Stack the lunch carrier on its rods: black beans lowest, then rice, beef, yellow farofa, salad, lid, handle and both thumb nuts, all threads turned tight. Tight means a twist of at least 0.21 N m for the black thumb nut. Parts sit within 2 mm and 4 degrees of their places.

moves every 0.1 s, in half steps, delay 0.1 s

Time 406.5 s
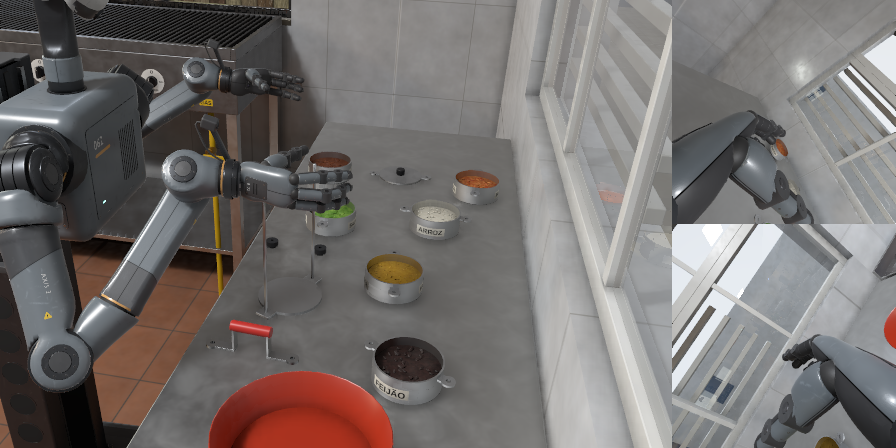C529 R494609500580496560560511421096t517487622i529606624m506607625r482607621e395674452 L468620649575504434435486425096t517513622i529394624m506393625r482393621e347663632

hold
Rt500499499i500502499
Rt500492497i501509496m500505498r500502499
Rt500484491i502517490m500513492r499510495
Rt500480488i502521485m500518487r499513492
Rt500484488i502513489m500517487r498520485
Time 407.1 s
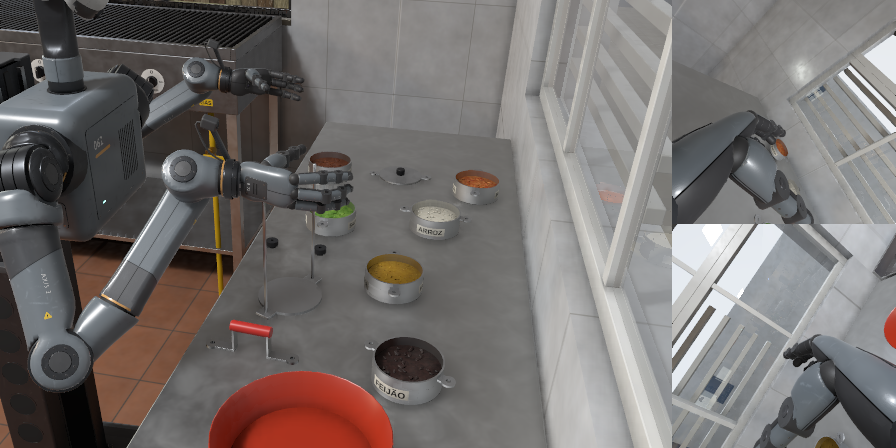C529 R494609500580496560560511421096t517479619i530613620m506613622r482610619e395674452 L468620649575504434435486425096t517513622i529394624m506393625r482393621e347663632

Rt500491492i501509490m500512490r498514488
Rr499509492
hold
hold
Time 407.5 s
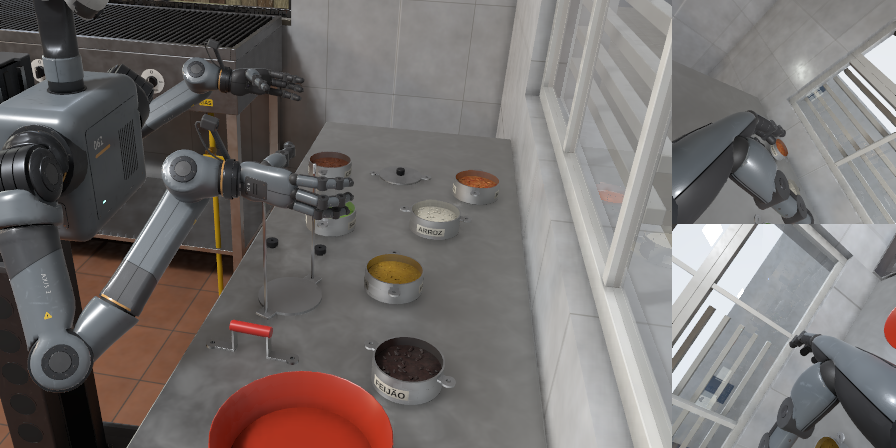C529 R494609500580496560560511421096t517463607i532629607m506630608r480629605e395674452 L468620649575504434435486425096t517513622i529394624m506393625r482393621e347663632

Lt500501499i500498499
Lt500508497i501491496m500495498r500498499
Lt500515492i502484491m500490494r499492495
Lt500519489i502479486m500482488r498485490
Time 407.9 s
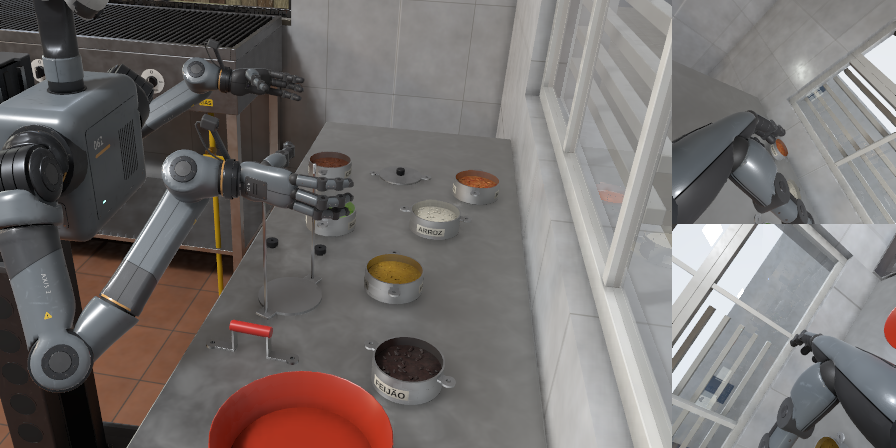C529 R494609500580496560560511421096t517463606i532630606m506631607r480630604e395674452 L468620649575504434435486425096t517517620i529390622m506390623r482392620e347663632

Lt500516488i502483487m500482486r498483488
Lr499489492
Lt500505495i501496494m500493494r499492494
Lr499494495
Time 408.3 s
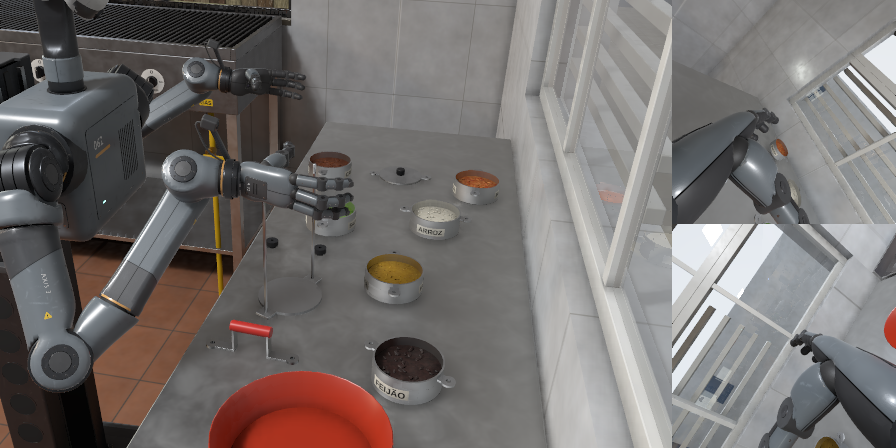C529 R494609500580496560560511421096t517463606i532630606m506631607r480630604e395674452 L468620649575504434435486425096t517536608i532371608m506371609r480374608e347663632

Ri500499501m500500501 Lt500500499i500501500m500500501r500498498
R503504501497498502500t500506505i499494506m500494506r501494505 L510500493497504502500t500494504i499508507m500507506r501506504
R509510499489496505500t500509509i499490509m500489509r501490508 L525502488491508504500t500491509i499510509m500510509r501505504
R516520499478492510500t500507506i500498501m500499500r501494505 L546506476485516506500t500494506i499505504m500506504r500505504
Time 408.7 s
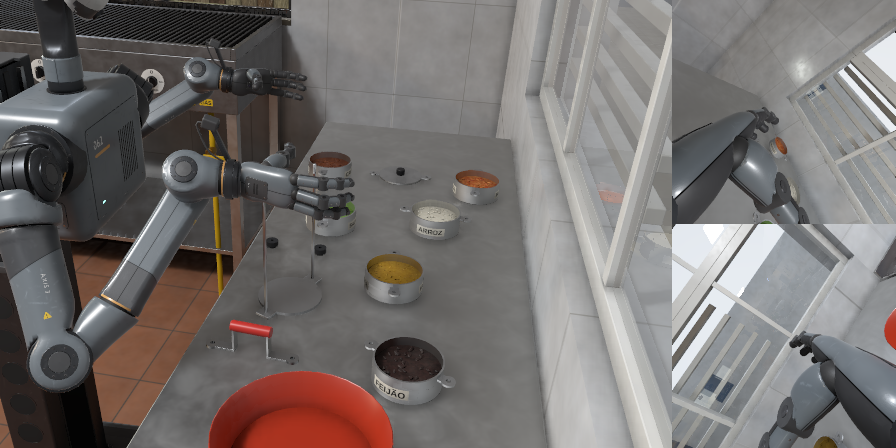C529 R494610501580499561560510421096t517466609i531627610m506628611r480627607e395674451 L469620648574503433434484427096t517534609i531375611m506373612r480374608e347663633

R522528497471488515500t500515508i499490505m500494503r500496504 L569508463478524510500t500495504i500504503m500504503r500504504
R529536497464484517500t500502501i500497502m500497503r500498502e511454444 L586510449476532514500t500497502m500502500r500504504
R534540496457480519500t500507504i500494504m500496502e516442438 L594514439475536517500t500489506i500507503m500504501r500503502
R533542495456478520500t500519507i500489504m500494501e517436443 L596514428479538519500t500499501i500501500m500501500
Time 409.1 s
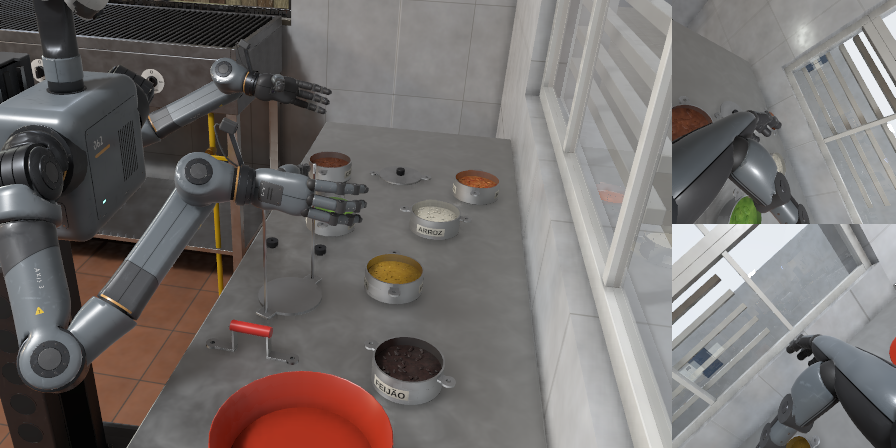C529 R499618501572523566568499427096t517476617i531619615m506621615r481621612e397667442 L485621638558496419422467446096t517527616i531381615m506379615r481379613e360661645

R532542493454478521500t500497499i500501500m500500501 L593516420487540521500t500494502i500505502m500502501
R530544491454478521500t500502501i500498501m500498502 L587520414499542523500t500506497i500497499m500499501
R531544489456476520500t500486494i501506498m500502501 L580524412506542523500t500499500i500499500
R530544487457474519500t500497499i500499500m500499500 L575526411513540523500t500504498i500496499
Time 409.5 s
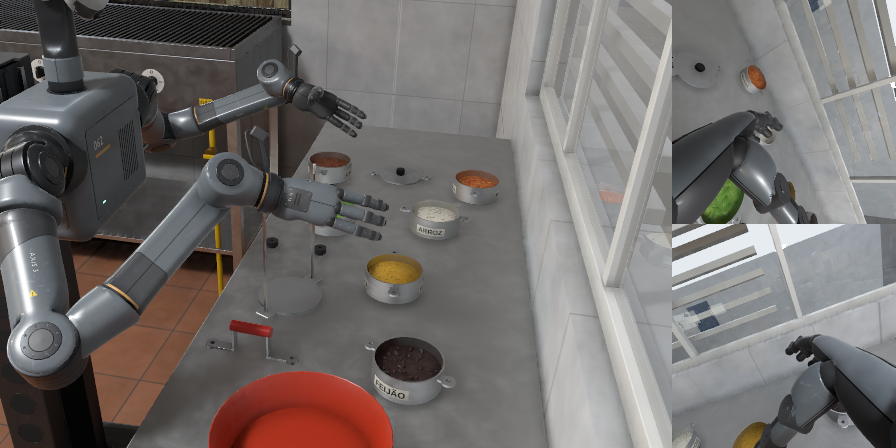C529 R506629499554556563580488442096t517481620i530615617m506619617r481620613e401653431 L504625620530497405417451475096t517524617i530383616m506380616r481380613e385656656

R529544485457472519500t500496498i500501501m500498502r500496502 L572532410521540524500
R528544484459470518500t500497498i500503499m500501500r500499500 L567536414530538523500
R527544479461468517500m500502499r500501500 L563540421537534519500
R528544476461466517500r500502499 L558546432543530517500
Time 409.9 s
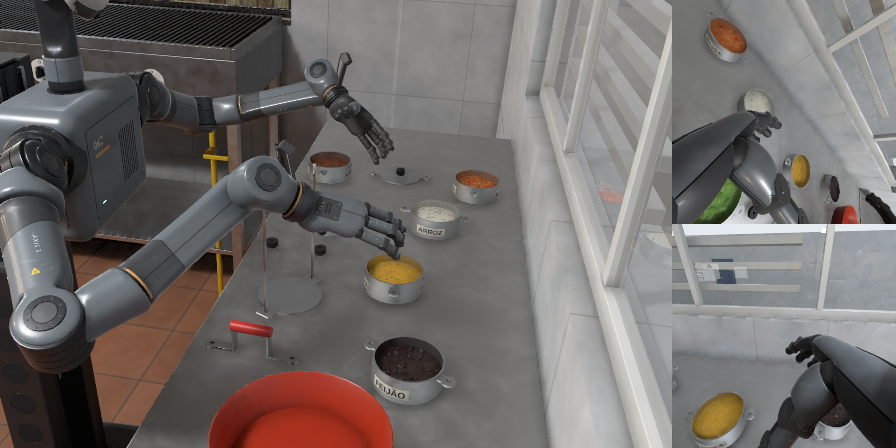C529 R512640495531581550593485466096t516475616i530618616m506619617r481619613e406640426 L519632600499517401421439490096t517526616i531380615m506380617r481380613e413645659

R526544475461466517500 L554548444548524514500
R527544472462464516500 L555548456550518510500
R526542468464460515500 L554550466553514507500
R527540462468458514500 L553550479554508505500
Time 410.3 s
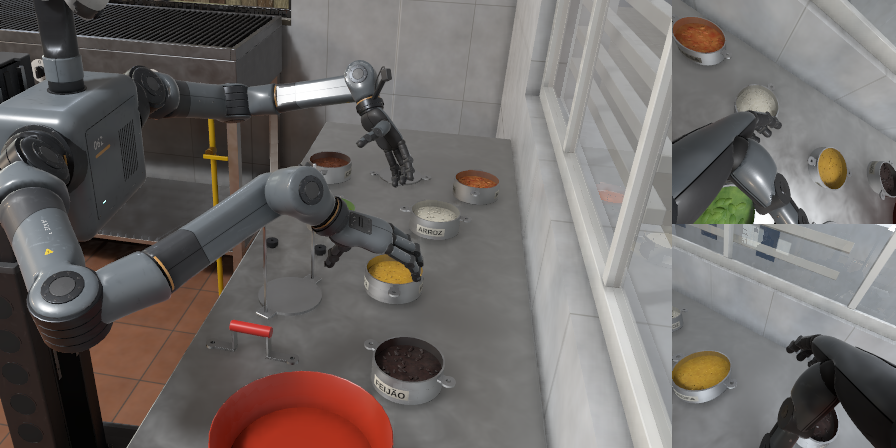C529 R517650489509595530600492496096t516474616i531619615m506620616r481620613e414631427 L530644589479549415425436481096t517526616i531380615m506380617r481380613e437634651

R528540459472456512500 L554548487556504501500
R529538457475454510500 L555544496555498499500
R530534451477450506500 L557538505554494495500
R532530447481448501500 L557536512553490493500
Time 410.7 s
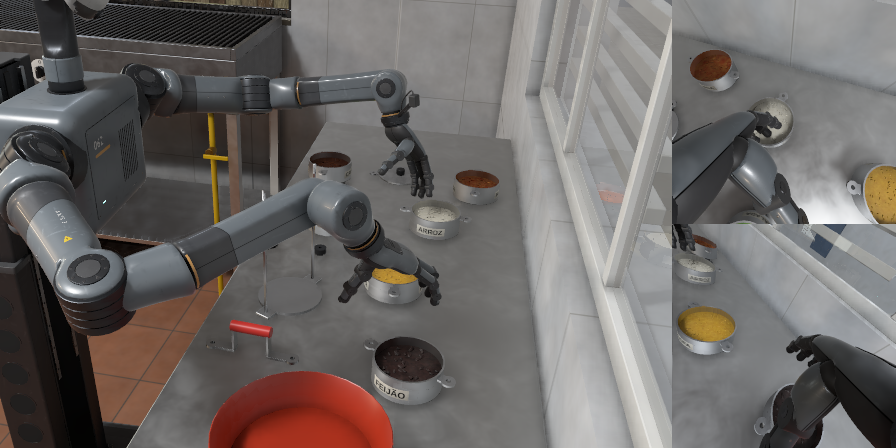C529 R523659478493599510595504531096t516474616i531619615m506621616r481620613e421627430 L543655588477579442426448458096t517526616i531380615m506380617r481380613e451624639

R531526445488448496500 L557532517554486490500
R529528447493454493500 L558526521551482487500
R523536455495462489500 L556520525548480485500
R514540471496474491500 L548524525543480485500
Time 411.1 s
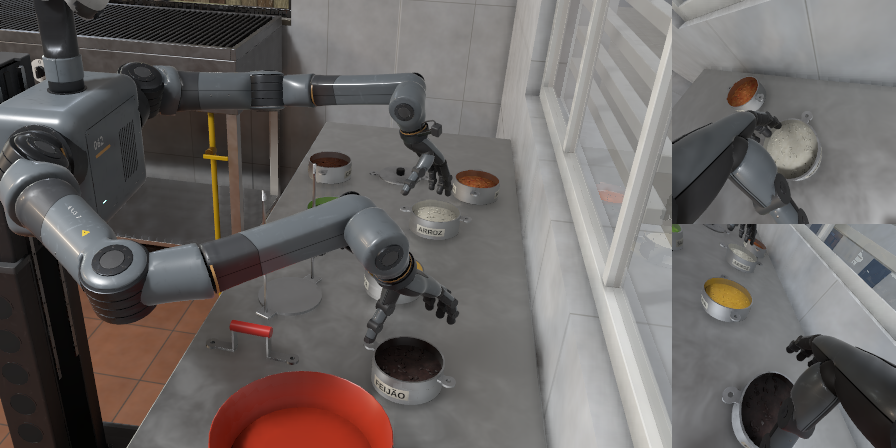C529 R530666467494600499577505563096t516474616i531619615m506621616r481620613e428626436 L556662593488596475430474433096t517526616i531380615m506380617r481380613e460617626

R505536487 L541536521535482488500
R502524496499498498500 L528542513523488492500
R500510500 L513540505511494495500
L503528501
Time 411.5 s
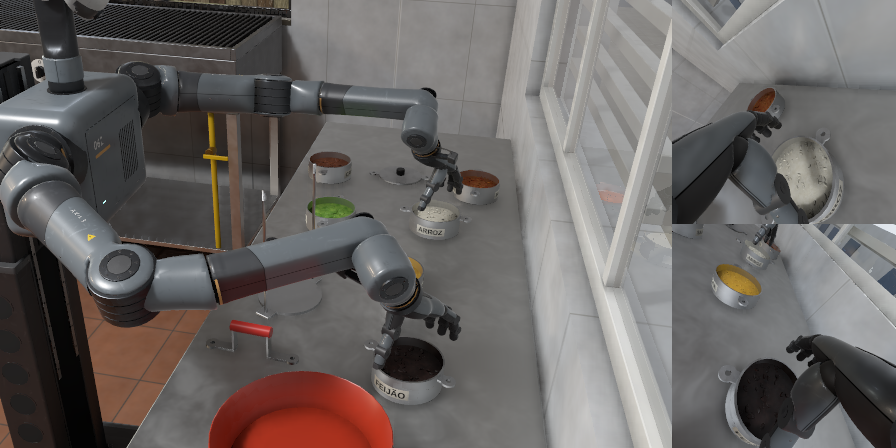C529 R532673463497600498572503569096t516474616i531619615m506621616r481620613e429629438 L564670598497600497438496422096t517526616i531380615m506380617r481380613e465616613

L497512499501500497500
hold
R500500500
hold
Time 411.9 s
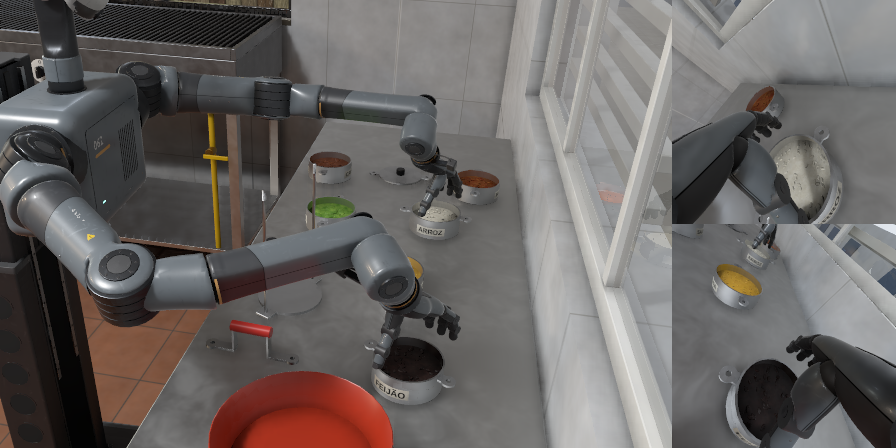C529 R531673464498600497572504569096t516474616i531619615m506621616r481620613e429629438 L564672599498600498438497421096t517526616i531380615m506380617r481380613e465617612

hold
R497512502500502500500 L500502500
R493524504
R495532503501502502500
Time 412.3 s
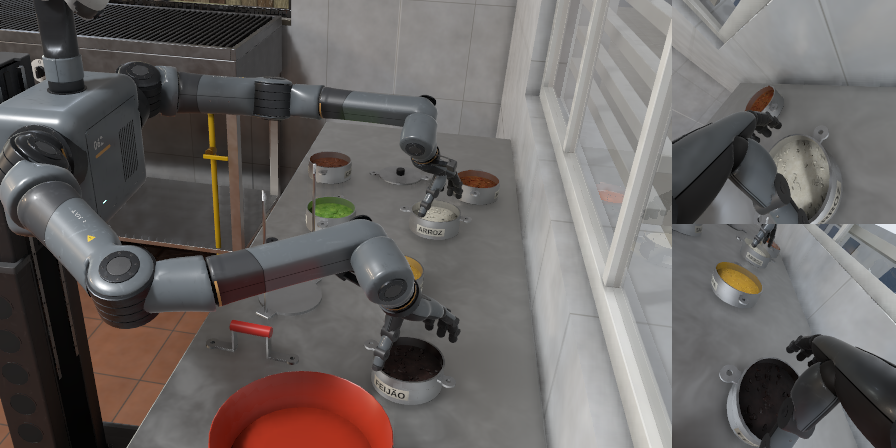C529 R531675464497600497573504569096t516474616i531619615m506621616r481620613e429629438 L564673599498600498438497421096t517526616i531380615m506380617r481380613e465617612

R498532501
R500530500
R500522500
R500512500
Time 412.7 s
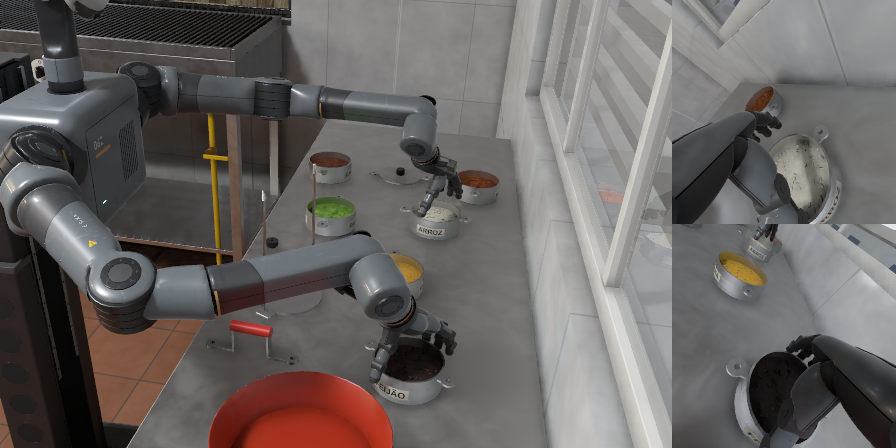C529 R531681464497600498573504568096t516474616i531619615m506621616r481620613e428632438 L564673598498600498438497422096t517526616i531380615m506380617r481380613e465617612

hold
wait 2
Rt501505501i499493504m500495503r501495503
hold
Rt500505502i499494504m500495503r500496503
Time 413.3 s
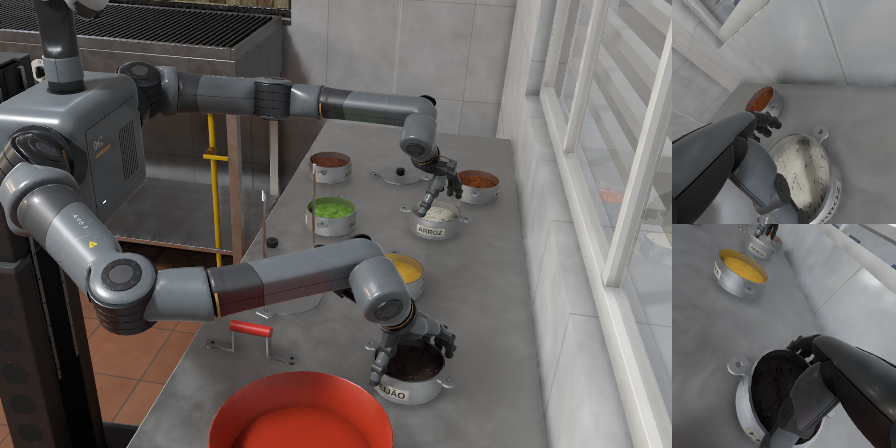C529 R531682464497600498573504568096t517475616i530618616m506619617r481619614e428633438 L564673598498600498438497422096t517526616i531380615m506380617r481380613e465617612

Rt500505503i500501499m500496503r500496503
Rt499500500m500496503r500496503
Rt500499499i500501499m500496503r501495503
Rt500504502i500494503m500498500r500496502
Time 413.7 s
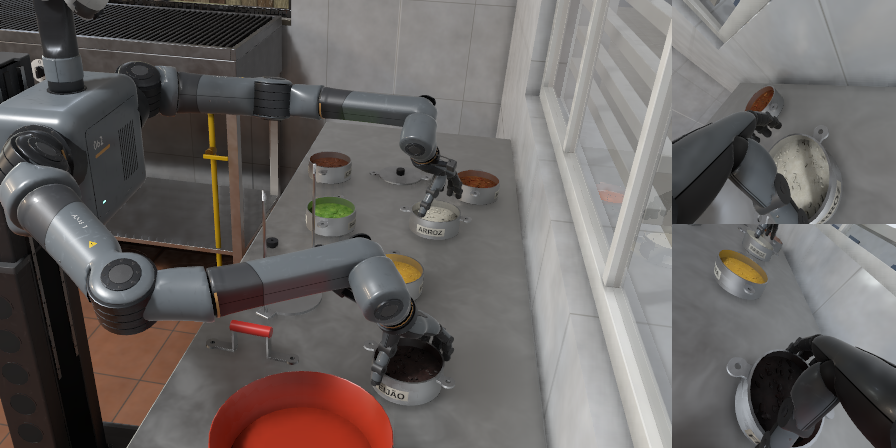C529 R531682464497600498573504568096t517479618i530616618m506614621r481613618e428633438 L564672598498600498438497422096t517526616i531380615m506380617r481380613e465617612

Rt500520507i499486506m500494500
Rt500536508i499479507m500491501
Rt501540507i499479506m500489502
Rt502539506i499477506m500486503r500499501
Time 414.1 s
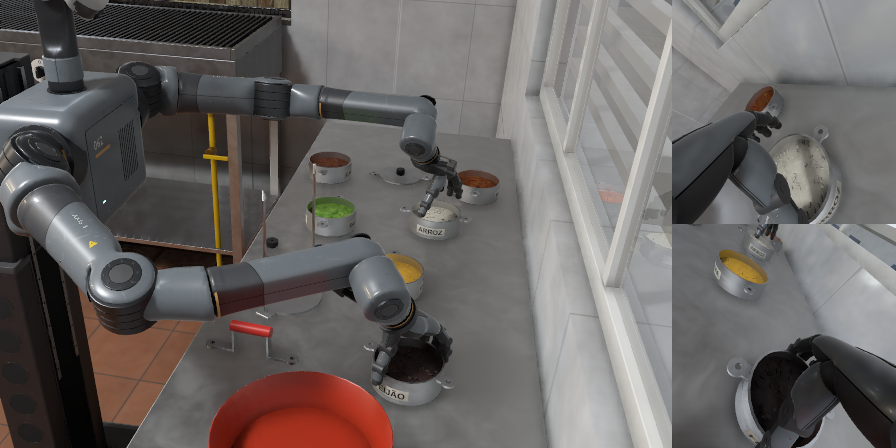C529 R531682464497600498573504568096t516481618i530612620m506613621r482609620e428633438 L564673598498600498438497422096t517526616i531380615m506380617r481380613e465617612

Rt503538505i498477506m500485503r500494502
Ri498476507m500484503r500493502
Ri499477506r500493502
hold
R500492500e499490496
